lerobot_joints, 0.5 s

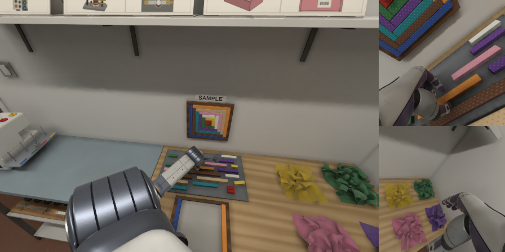R joints 105 10 -74 81 -114 97 -114, 595 35 522, 0 0 -100, 100 0 0, 96, tips 15 -12 123, 21 106 124, 4 106 125, -13 107 122, -28 104 102. L joints -4 29 18 89 4 -62 41, 453 573 26, 3 4 -100, -62 -79 -5, 13, tips 15 -28 124, 15 -67 125, 6 -44 74, -10 -40 66, -21 -39 60. Torso joints 791. Base. Camera 95 75 739, 42 70 -58, 86 -52 0
{"right_j1.pos": 104.9, "right_j2.pos": 10.0, "right_j3.pos": -74.2, "right_j4.pos": 81.0, "right_j5.pos": -113.5, "right_j6.pos": 97.4, "right_j7.pos": -113.5, "right_grip.pos": 100, "right_thumb_x.pos": 14.9, "right_thumb_y.pos": -12.0, "right_thumb_z.pos": 123.1, "right_index_x.pos": 21.1, "right_index_y.pos": 105.6, "right_index_z.pos": 124.2, "right_middle_x.pos": 3.9, "right_middle_y.pos": 106.3, "right_middle_z.pos": 125.3, "right_ring_x.pos": -12.6, "right_ring_y.pos": 106.7, "right_ring_z.pos": 121.6, "right_little_x.pos": -28.2, "right_little_y.pos": 104.4, "right_little_z.pos": 102.2, "left_j1.pos": -4.3, "left_j2.pos": 28.5, "left_j3.pos": 18.0, "left_j4.pos": 88.7, "left_j5.pos": 3.5, "left_j6.pos": -61.7, "left_j7.pos": 41.0, "left_grip.pos": 13, "left_thumb_x.pos": 15.1, "left_thumb_y.pos": -27.5, "left_thumb_z.pos": 124.0, "left_index_x.pos": 15.3, "left_index_y.pos": -67.1, "left_index_z.pos": 125.5, "left_middle_x.pos": 6.4, "left_middle_y.pos": -43.5, "left_middle_z.pos": 74.0, "left_ring_x.pos": -10.1, "left_ring_y.pos": -40.5, "left_ring_z.pos": 65.9, "left_little_x.pos": -21.1, "left_little_y.pos": -39.1, "left_little_z.pos": 59.6, "t1.pos": 791.5, "forward.pos": 0.0, "left.pos": 0.0, "turn_left.pos": 0.0}

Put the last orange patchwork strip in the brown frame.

{"right_j1.pos": 104.9, "right_j2.pos": 10.0, "right_j3.pos": -74.2, "right_j4.pos": 81.1, "right_j5.pos": -113.5, "right_j6.pos": 97.4, "right_j7.pos": -113.5, "right_grip.pos": 100, "right_thumb_x.pos": 14.9, "right_thumb_y.pos": -12.0, "right_thumb_z.pos": 123.1, "right_index_x.pos": 21.1, "right_index_y.pos": 105.6, "right_index_z.pos": 124.2, "right_middle_x.pos": 3.9, "right_middle_y.pos": 106.3, "right_middle_z.pos": 125.3, "right_ring_x.pos": -12.6, "right_ring_y.pos": 106.7, "right_ring_z.pos": 121.6, "right_little_x.pos": -28.2, "right_little_y.pos": 104.3, "right_little_z.pos": 102.2, "left_j1.pos": -4.1, "left_j2.pos": 28.4, "left_j3.pos": 17.9, "left_j4.pos": 88.2, "left_j5.pos": 3.3, "left_j6.pos": -61.3, "left_j7.pos": 41.1, "left_grip.pos": 8, "left_thumb_x.pos": 15.1, "left_thumb_y.pos": -30.5, "left_thumb_z.pos": 124.0, "left_index_x.pos": 15.3, "left_index_y.pos": -62.1, "left_index_z.pos": 125.5, "left_middle_x.pos": 6.4, "left_middle_y.pos": -43.7, "left_middle_z.pos": 74.1, "left_ring_x.pos": -10.2, "left_ring_y.pos": -40.2, "left_ring_z.pos": 65.2, "left_little_x.pos": -20.7, "left_little_y.pos": -39.1, "left_little_z.pos": 60.1, "t1.pos": 791.5, "forward.pos": 0.0, "left.pos": 0.0, "turn_left.pos": 0.0}
